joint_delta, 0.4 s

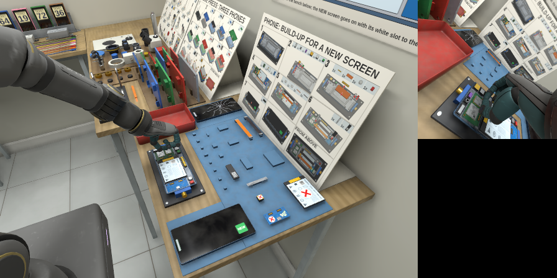R joints -58 17 -5 122 -59 35 106, 369 278 36, 0 -1 -100, 100 -8 0, 0, tips 15 34 91, 16 43 92, 6 36 62. Torso joints 477. Base. Camera 302 -228 508, 26 70 -66, 92 -38 -5

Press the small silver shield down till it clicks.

R495520498494487493521500t501502498i501497498m500500496
